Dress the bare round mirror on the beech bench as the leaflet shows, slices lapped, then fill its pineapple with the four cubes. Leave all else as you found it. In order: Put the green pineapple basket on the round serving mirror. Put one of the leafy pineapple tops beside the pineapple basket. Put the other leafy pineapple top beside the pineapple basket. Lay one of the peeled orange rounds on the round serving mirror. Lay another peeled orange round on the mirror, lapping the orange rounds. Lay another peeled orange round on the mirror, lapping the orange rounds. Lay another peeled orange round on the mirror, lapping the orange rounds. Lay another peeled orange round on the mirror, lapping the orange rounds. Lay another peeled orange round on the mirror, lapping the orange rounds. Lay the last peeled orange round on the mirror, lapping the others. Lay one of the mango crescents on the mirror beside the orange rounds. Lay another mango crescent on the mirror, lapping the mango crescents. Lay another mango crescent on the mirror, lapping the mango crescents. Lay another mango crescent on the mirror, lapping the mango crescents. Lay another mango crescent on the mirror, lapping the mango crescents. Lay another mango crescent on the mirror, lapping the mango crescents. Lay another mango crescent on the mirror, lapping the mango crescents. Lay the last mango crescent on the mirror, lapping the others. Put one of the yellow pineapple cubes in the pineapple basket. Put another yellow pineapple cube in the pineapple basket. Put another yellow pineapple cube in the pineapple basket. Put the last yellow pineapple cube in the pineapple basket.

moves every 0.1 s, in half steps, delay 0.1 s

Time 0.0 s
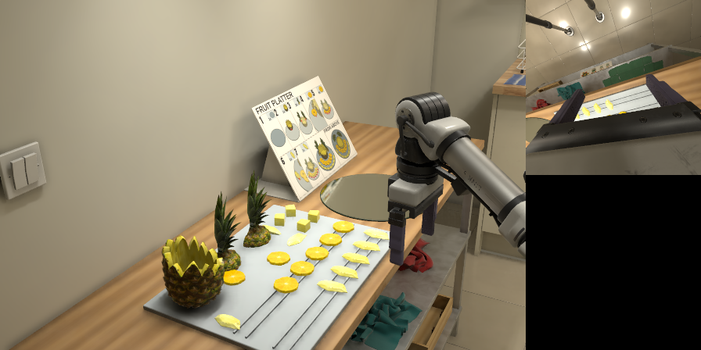C523 R560625461500600500438500421110e607608397

hold
B503497502
B509490508
B519480516
B527472523
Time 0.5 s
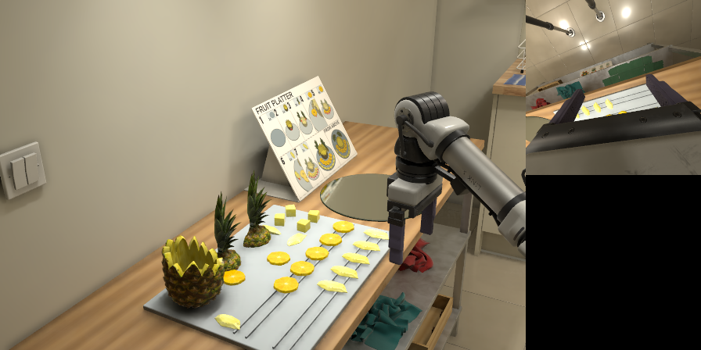C523 R560625462500600501440501420110e607608398

B532467526
B533466527
B531468526
B525474522
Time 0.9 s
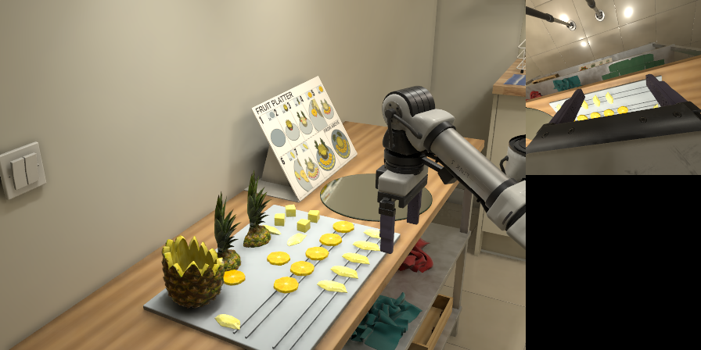C523 R557625472500600500446500416110e609608410

B517483514
B507493506
hold
hold
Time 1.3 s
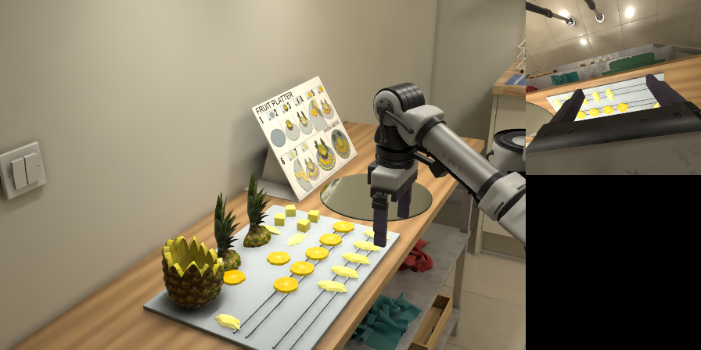C523 R555625477500600500449500414110e609608418

hold
hold
hold
hold
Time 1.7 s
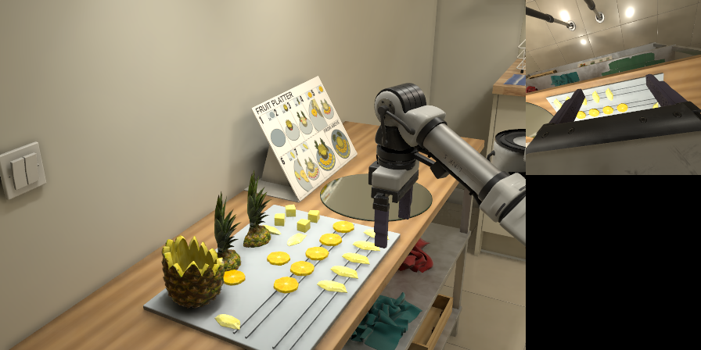C523 R555625476500600500449500414110e609608418

R471504503500492500460e501468504
R439506506500484500460e497430514
R413510509500476500460e477420523
R398510509500472500500e447444525
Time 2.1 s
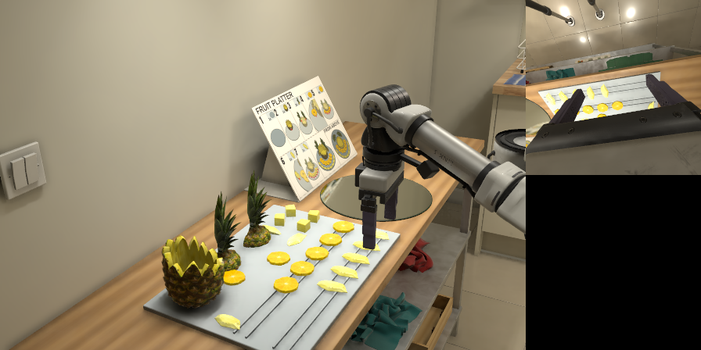C523 R547626477501600500455501411110e609602419

R390512510499470503500e428466528
R387512510499470503500
R388514511499470503500
R388512511499470503460
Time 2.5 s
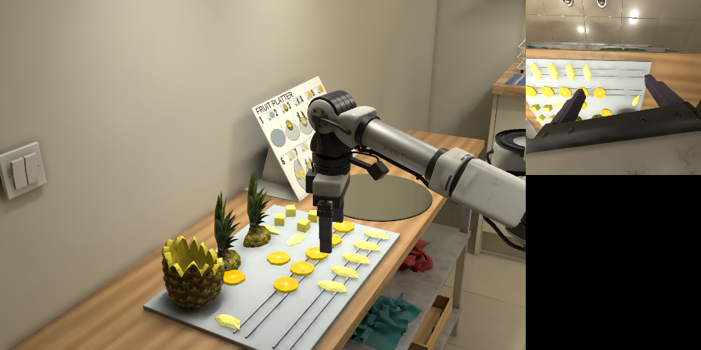C523 R525629479501600500475501403099e595593425

R388512511498470501460
R388512511498470501460
R388514511499470503464
R388514511499470503500
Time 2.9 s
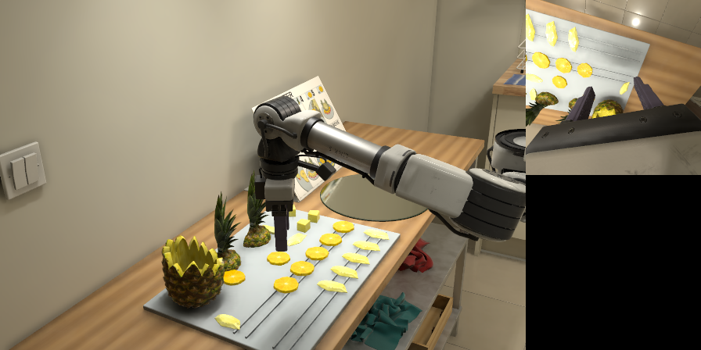C523 R502631481501600500496500400065e578592434

R388514511501470502500
R388514511501470502500
R391518512499470503500
R395520512498470501500
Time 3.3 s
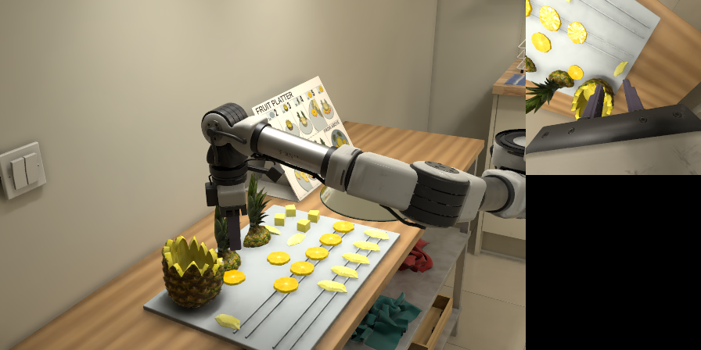C523 R479634483501600501517501401034e562593447

R411522511498476501500
R433524508498482501500
R463518503499490503500
R487508502
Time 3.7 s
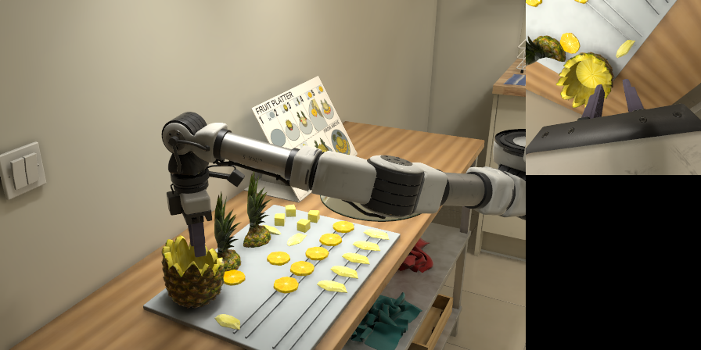C523 R463638485501600500532500405034e549596463

hold
hold
R498500501
hold
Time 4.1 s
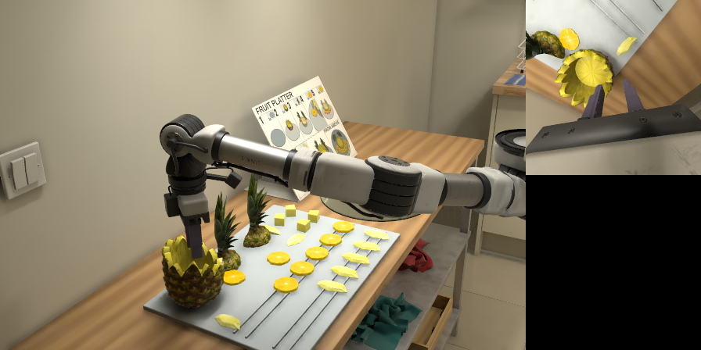C523 R463639485500600500533500405034e548597464

hold
hold
R499518506500502500500
R499540513500506500500
R498560511
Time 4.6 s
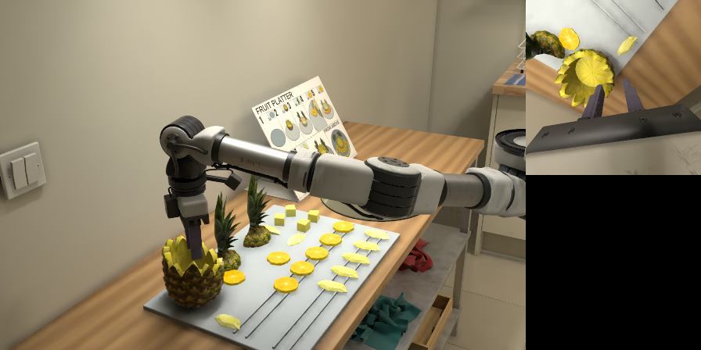C523 R462641486500600500532500405034e548598464

R499566506
R501568502500502500500
R501566502
R500556500500500500500
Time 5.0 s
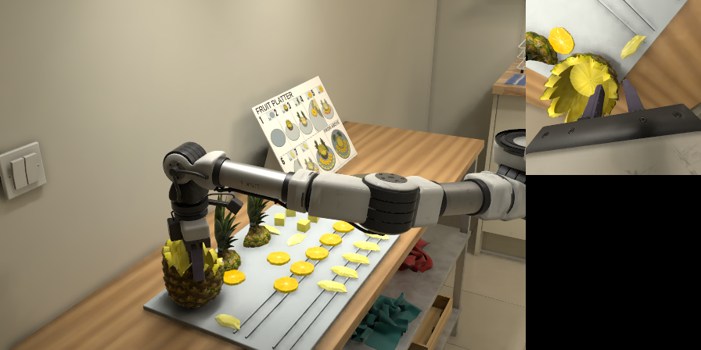C523 R462654488500600500529500404034e548604462

R499542498
R500522500
hold
hold
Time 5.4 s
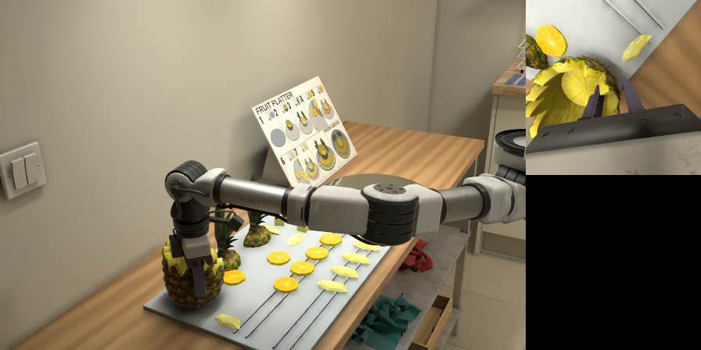C523 R462662488500600500530500405034e548608460

R500500500500500500496
hold
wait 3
R500498500500500500496
hold
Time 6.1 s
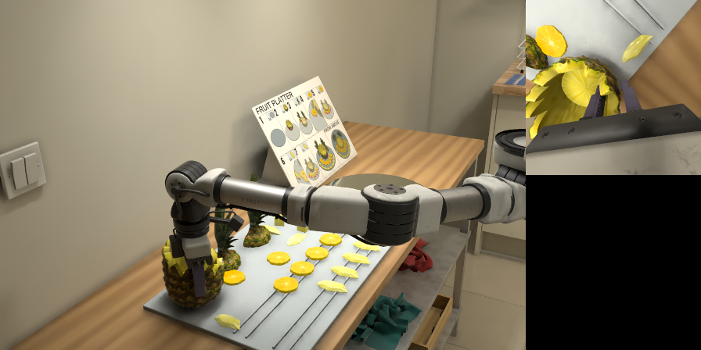C523 R462662488500600500530500405030e548608460

R500500500500500500496
hold
R500500500500500500496
R500500500
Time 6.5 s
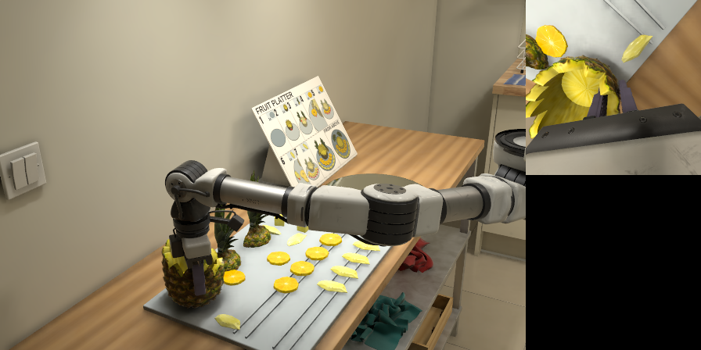C523 R462662487500600500530500405022e548608460

R500500500500500500496
hold
R500500500500500500496
hold
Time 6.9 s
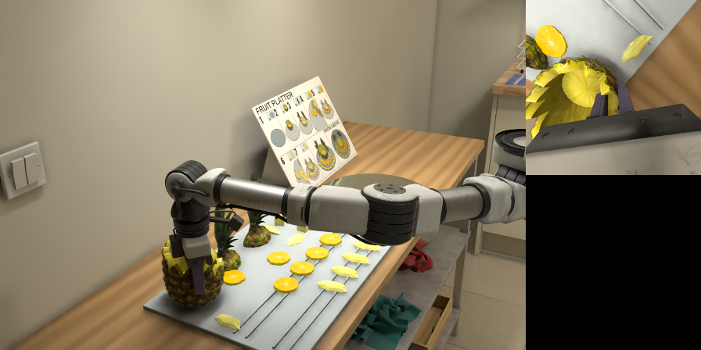C523 R462662487500600500530500404016e548608460

hold
R498496501
R498482501501500502506
R500464500
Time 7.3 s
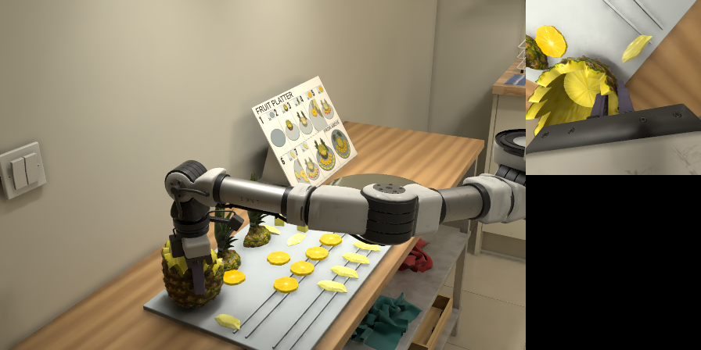C523 R462662488501600499530499404015e547608460

R501448502
R501442502503500501500
R499460503
R500482500
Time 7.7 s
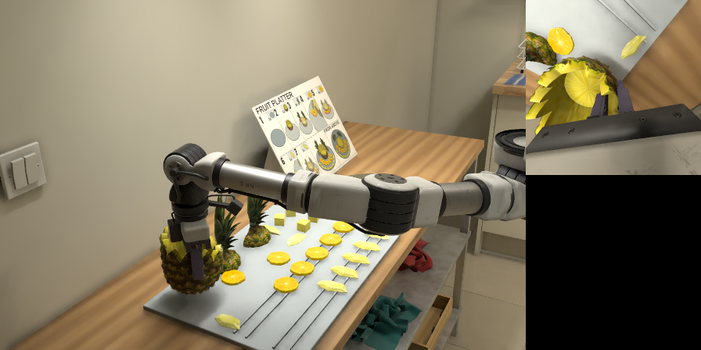C523 R462652488500600499529499404015e548604462

hold
hold
R523488492
R549482484503502501500
R576478481
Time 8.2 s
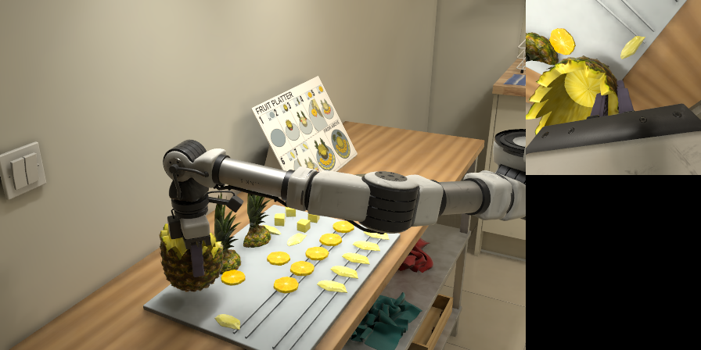C523 R464652487501600499529499404015e549603460

R592482490503504501500
R597488513503506501500
R595492538503508501500
R589494559503508501500e538480470
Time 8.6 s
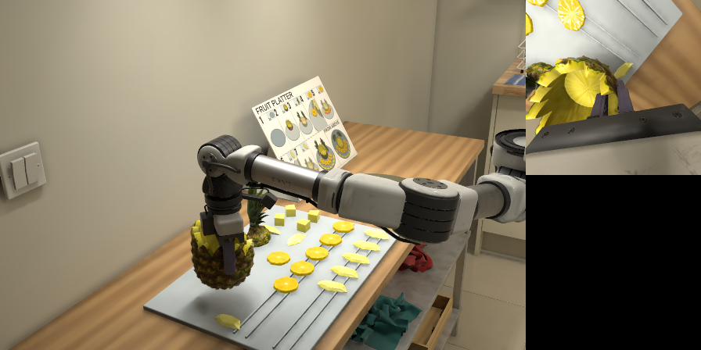C523 R481649485500600500527500404015e561600445

R583494568503510501500e525480484
R579494573502510499500e515488490
R576496575502510499500e507494496
R574498580503508501500e501494502
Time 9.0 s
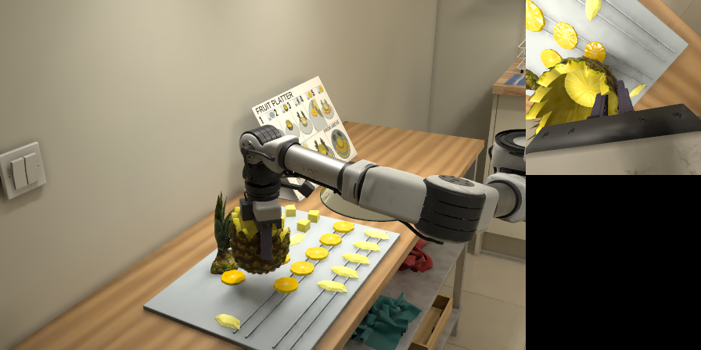C523 R498648498500600499520499402015e567596441

R571498583503508501500e496492508
R568498585503510501500e488490515
R564498587504510499500e483488521
R563498588504510499500
